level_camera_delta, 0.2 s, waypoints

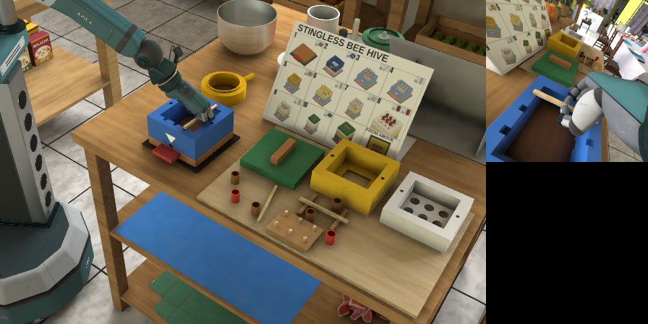R -78 952 1261, 15 94 29, 79 6 -62, 0, tips 18 35 106, 19 54 108, 7 44 68. Base. Camera 1053, 2 66 75, 100 -4 0

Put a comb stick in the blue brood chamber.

R500502500500500500501t501503499i501497498m500500500 B500500500
